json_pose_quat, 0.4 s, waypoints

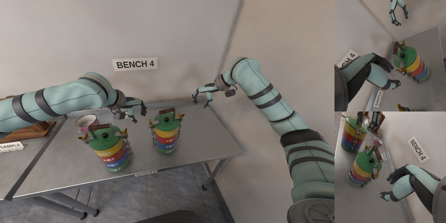R 484 -259 327, 1 4 -100, 74 67 3, 34, tips 12 16 104, 18 62 105, 3 62 105. L 458 20 319, 3 -9 -100, -71 70 -9, 33, tips 13 -16 105, 18 -62 106, 4 -62 106. Base. Camera 110 -19 631, 75 -17 -65, -21 -98 1
{"right": {"position": [0.484, -0.259, 0.327], "rotation": [0.004, -0.407, -0.913, -0.018], "gripper": 0.034, "thumb": [0.012, 0.016, 0.104], "index": [0.018, 0.062, 0.105], "middle": [0.003, 0.062, 0.105]}, "left": {"position": [0.458, 0.020, 0.319], "rotation": [0.005, 0.385, -0.921, 0.048], "gripper": 0.033, "thumb": [0.013, -0.016, 0.105], "index": [0.018, -0.062, 0.106], "middle": [0.004, -0.062, 0.106]}, "base": [0.000, 0.000, 0.000]}

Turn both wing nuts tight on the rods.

{"right": {"position": [0.481, -0.266, 0.331], "rotation": [0.002, -0.464, -0.886, -0.004], "thumb": [0.013, 0.016, 0.104], "middle": [0.003, 0.063, 0.105]}, "left": {"position": [0.443, 0.034, 0.328], "rotation": [0.004, 0.559, -0.829, 0.012], "gripper": 0.034}, "base": [0.000, 0.000, 0.001]}
